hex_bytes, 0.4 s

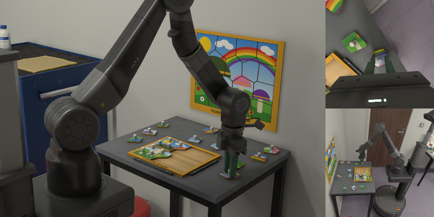R 216 631 1269, 0 100 0, 30 0 -95, 27. Base. Camera 1454, 0 32 95, 100 -1 0

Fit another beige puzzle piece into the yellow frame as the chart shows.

7FF7F88038108007EAFF2800800800
